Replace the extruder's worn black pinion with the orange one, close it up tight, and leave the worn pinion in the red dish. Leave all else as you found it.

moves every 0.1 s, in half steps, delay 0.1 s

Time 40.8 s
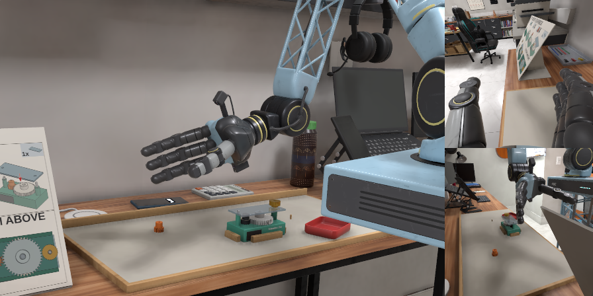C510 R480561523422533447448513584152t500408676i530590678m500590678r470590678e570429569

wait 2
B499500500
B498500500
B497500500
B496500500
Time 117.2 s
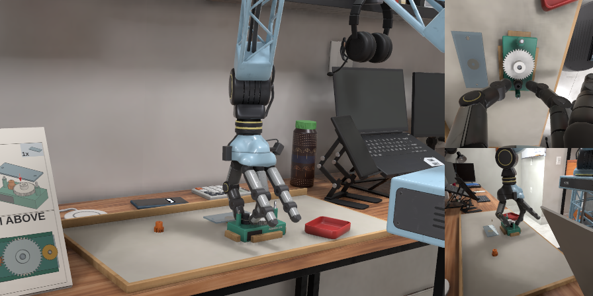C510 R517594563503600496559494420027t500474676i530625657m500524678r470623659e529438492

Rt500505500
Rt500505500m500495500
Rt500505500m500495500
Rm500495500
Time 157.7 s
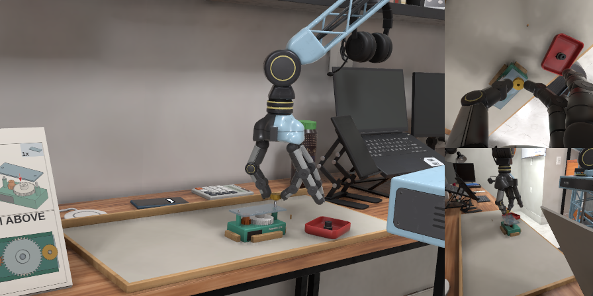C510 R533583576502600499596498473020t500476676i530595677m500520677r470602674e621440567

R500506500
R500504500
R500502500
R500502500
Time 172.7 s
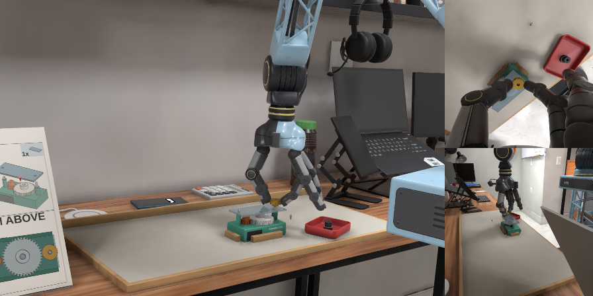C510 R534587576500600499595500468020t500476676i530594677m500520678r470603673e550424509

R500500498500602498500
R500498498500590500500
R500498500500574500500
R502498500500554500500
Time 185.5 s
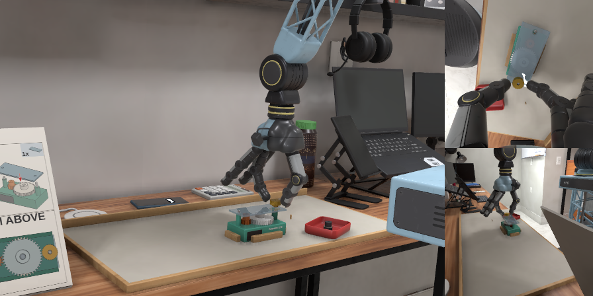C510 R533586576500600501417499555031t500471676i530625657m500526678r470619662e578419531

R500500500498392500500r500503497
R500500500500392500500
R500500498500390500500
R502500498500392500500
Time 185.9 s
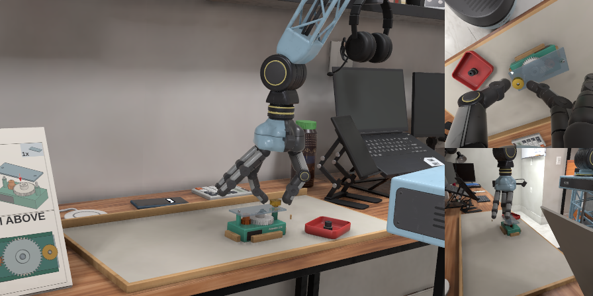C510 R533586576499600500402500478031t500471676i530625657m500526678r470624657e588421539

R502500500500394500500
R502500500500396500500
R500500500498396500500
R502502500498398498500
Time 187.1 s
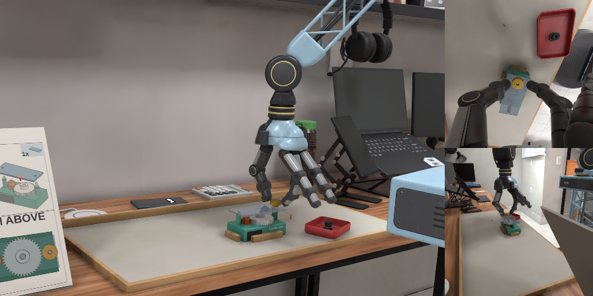C510 R534586576501600500580499440031t500471676i530625657m500526678r470625657e613434561

R500502502500452500500
R498500500500480500500
R500500498500496500500
hold
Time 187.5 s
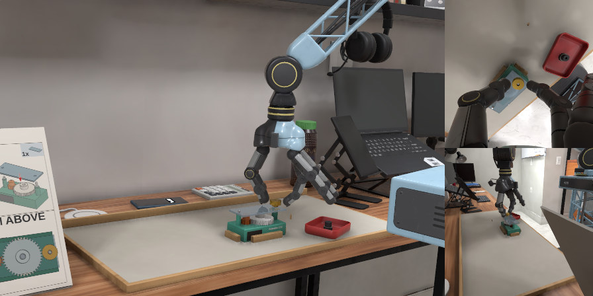C510 R534586576501600500596499473031t500471676i530625657m500526678r470625657e617438565

Rt500501500
R500500500500502500500t500504500m500497500
R500500500500504500500t500505500m500496500
R500500500500510500500t500505500
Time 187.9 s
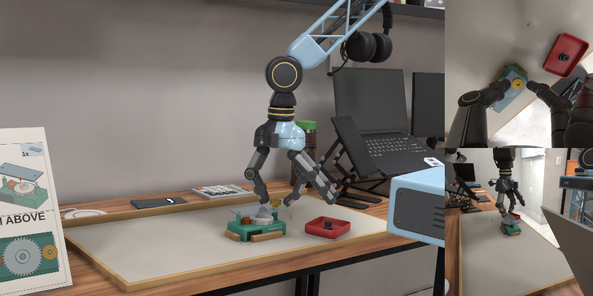C510 R534586576501600500596499473028t500473676i530625657m500525678r470625657e617438565

R500500500500514500500t500499500m500496500
R500500500500522500500t500501499m500499500
R500500500500534500500t500505499i500498501m500496499r500497503
R500500498500552500500t500509498i500495505m500491497r500493506
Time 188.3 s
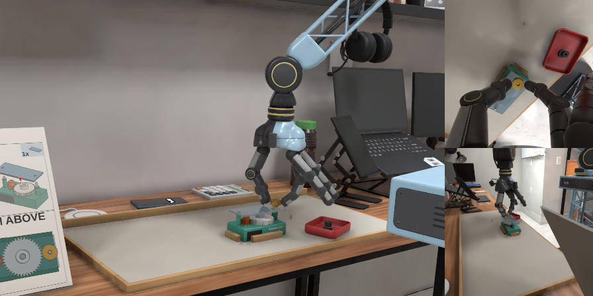C510 R534586576501600500593499463024t500474676i530625657m500521678r470625657e616437564

R500498498500568500500t500510497i500493506m500488495r500493506
R500498500500584500500i500492506r500492506
R500500500500594500500t500510497i500492506m500488496r500492506
R500498500500600500500i500492506r500492506
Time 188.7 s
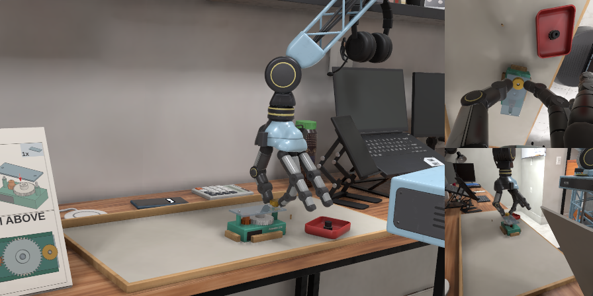C510 R534586576500600499565499424020t500476676i530617663m500519677r470617663e611433560

R500498498500600500500t500510497i500492505r500492505
R500498498502600500500i500492505r500492505
R500498500502602500500i500492505r500492505
R500498498500604500500i500492505r500492505
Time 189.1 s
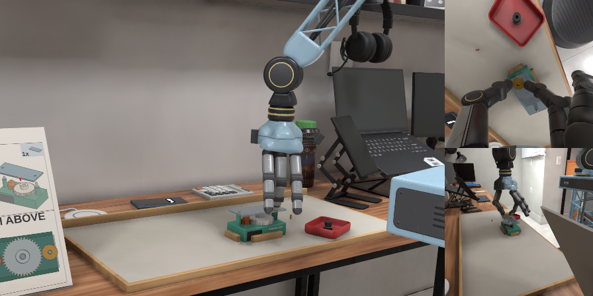C510 R533586576500600500498500400020t500476676i530607670m500520677r470607670e602427552

R500500500500606500500i500493504
R500500500500606500500
R500498500500606500500
R500498500500608500500
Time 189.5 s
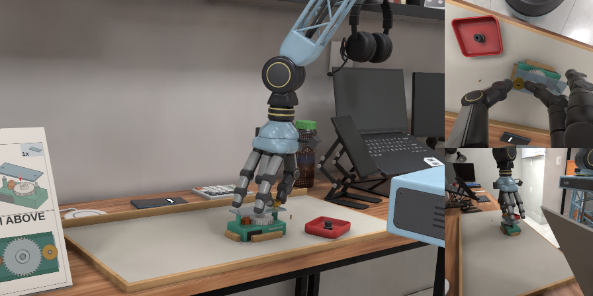C510 R533586576499600500428500430020t500477676i530599675m500520677r470600675e593423544

R500498500500610500500i500498501
R500498498500610500500
R500500500500610500500
R500500500500610500500
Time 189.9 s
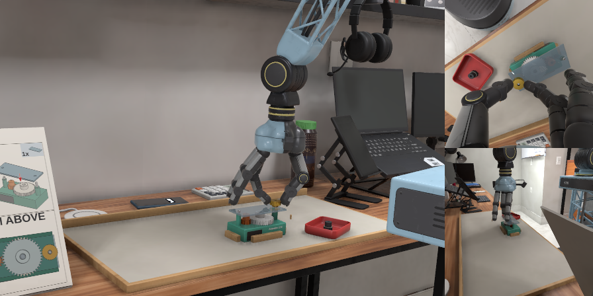C510 R533586576499600500400499504020t500477676i530598675m500520677r470599675e584420537

R500498500500610500500
R500498500500610500500e464498470
R500500500500610500500
R500500500500610500500
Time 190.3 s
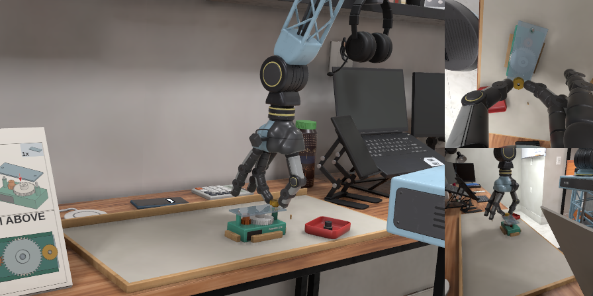C510 R534587576500600500442499582020t500477676i530597676m500520677r470599675e574420529

R500498500500610500500
R500498500500610500500
R500500500500610500500
R502500500500610500500
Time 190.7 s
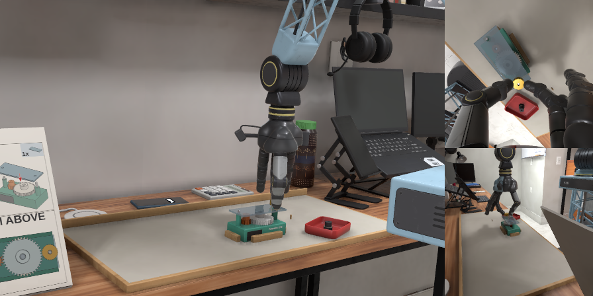C510 R534587576500600500510500600020t500477676i530597676m500520677r470599675e568420524

R502498500500610498500
R502498500500610498500
R502500498502610500500
R502500498502608500500
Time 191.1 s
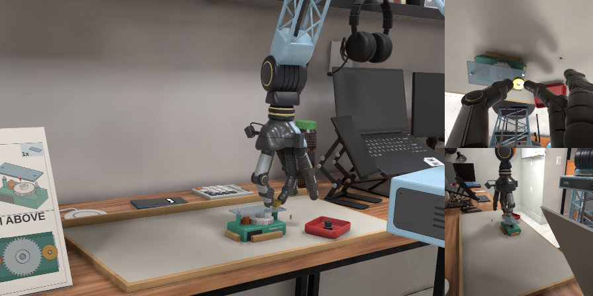C510 R534587576500600499579500561019t500477676i530597676m500520677r470599675e559421517

R502500500500606500500
R500500500500606500500
R500500498500606500500
R502500498500604500500
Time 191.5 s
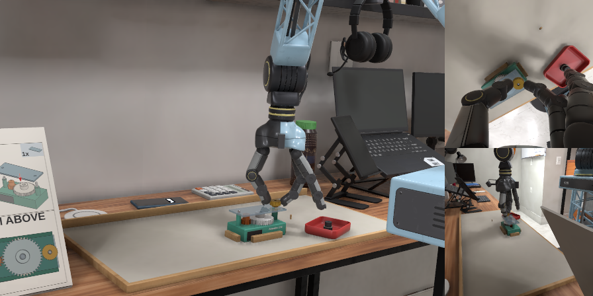C510 R534587576500600500599500486019t500477676i530597676m500520677r470599675e550424510

R502500498500602500500
R500500498500600498500
R500500498500590498500
R500500498500578500500
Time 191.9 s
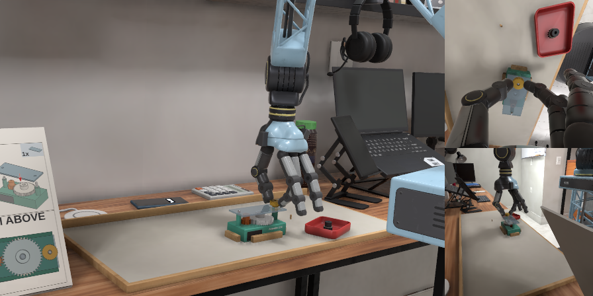C510 R534587576500600500562500422019t500477676i530597676m500520677r470599675e541428502

R502500498500558500500
R502500500500538500500
R500500500500520500500
hold
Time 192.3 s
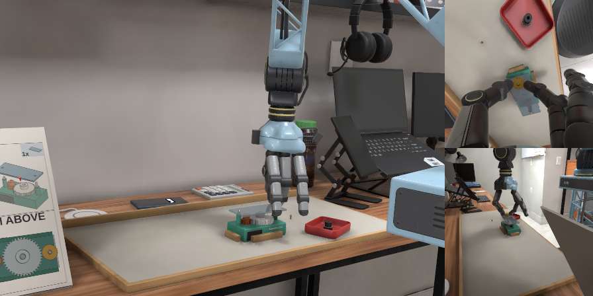C510 R534587576500600500522500402019t500477676i530597676m500520677r470599675e536432498

hold
R502498498500494500500t500509497i500499500m500489496
R502498498500486500500t500504499m500495499
R502498500500470500500t500499500i500501500m500501500
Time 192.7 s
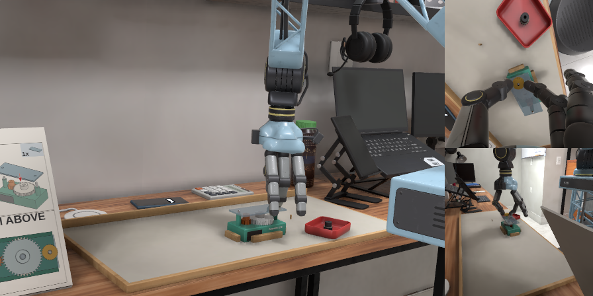C510 R534587576500600500520500402019t500477676i530597676m500520677r470599675e536432497

R500498500500450500500i500501500
R500496500500426500500m500501500
R502496500500406498500t500500499m500501500
R502498500500396498500t500499500m500502500
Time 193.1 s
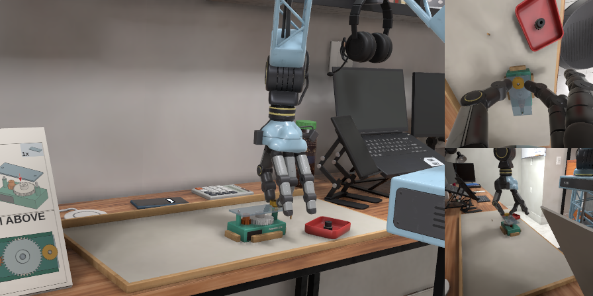C510 R534586575500600500552500415023t500474676i530598676m500521678r470599675e540429501

R500498500500396500500t500496500m500504500
R500498502500396500500t500496500m500503500
R500498502500396500500i500503498r500503498
R500500502500396500500t500499500i500514492m500502500r500514491
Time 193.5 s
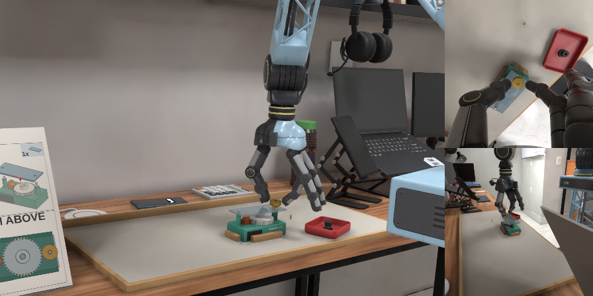C510 R534586576501600500599499484030t500471676i530597676m500524678r470599675e551424509

R500500500498396500500i500520487r500515490
R500500502500396500500i500519487r500516489
R500498502500396500500i500513490r500513490
R500498500500398500500i500508493r500510492e545490536
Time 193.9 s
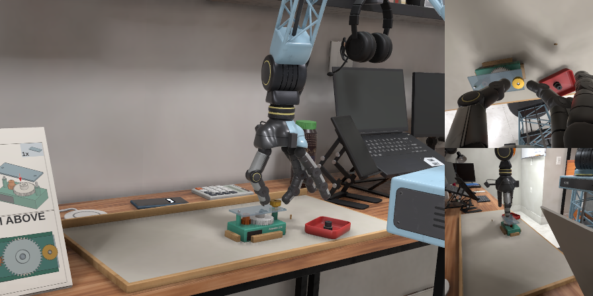C510 R534586576501600500587499550032t500471676i530616664m500526678r470614665e557422514

R500500500498398500500i500505496
R500500500498396500500
R498500500500396500500
R498500500500396500500
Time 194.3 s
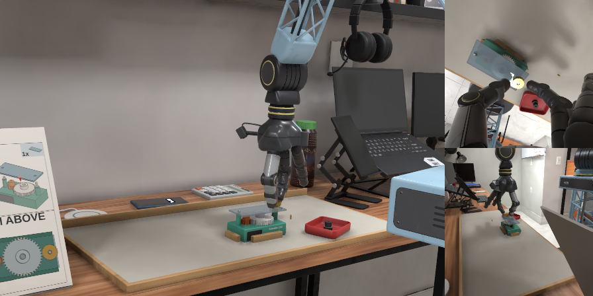C510 R534586576501600500528500596032t500471676i530625657m500526678r470624658e566420522

R500500500500398500500
R500500500498398500500
R500502500498400500500
R500504500500412500500
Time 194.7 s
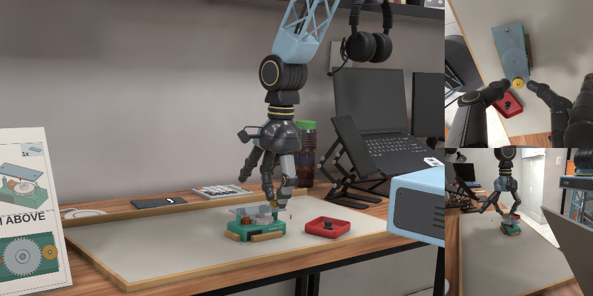C510 R534586576500600501454499589032t500471676i530625657m500526678r470624657e573419528

R500502500500430500500
R500500498500460500500
R500500500500486500500
hold
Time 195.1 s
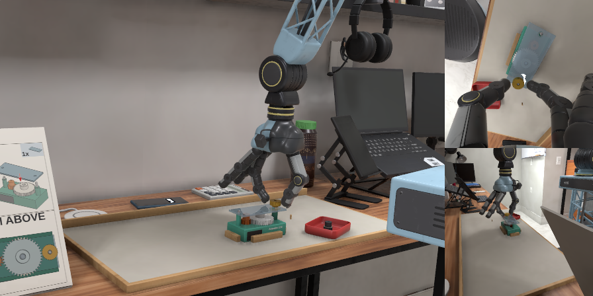C510 R533586576500600501416500554032t500471676i530625657m500526678r470624657e578420532

hold
R500500500498504500500t500504500m500497500
R500500500498506500500t500505500m500496500
R500500500500510500500t500505500m500496500
